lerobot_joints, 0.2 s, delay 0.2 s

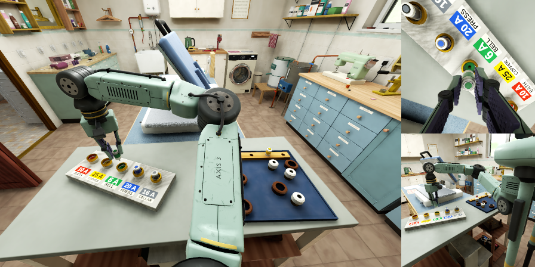R joints 14 114 -82 94 115 -97 56, 626 305 138, 0 -1 -100, -45 89 -1, 20. Torso joints 580. Base. Camera 243 0 504, 80 -1 -60, -1 -100 0
{"j1.pos": 13.7, "j2.pos": 114.2, "j3.pos": -81.6, "j4.pos": 93.6, "j5.pos": 114.7, "j6.pos": -96.7, "j7.pos": 56.3, "grip.pos": 17, "t1.pos": 579.7, "forward.pos": 0.0, "left.pos": 0.0, "turn_left.pos": 0.0}

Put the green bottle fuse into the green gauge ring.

{"j1.pos": 13.7, "j2.pos": 111.6, "j3.pos": -83.9, "j4.pos": 96.4, "j5.pos": 112.0, "j6.pos": -93.4, "j7.pos": 57.6, "grip.pos": 14, "t1.pos": 579.4, "forward.pos": 0.0, "left.pos": -0.1, "turn_left.pos": 0.0}
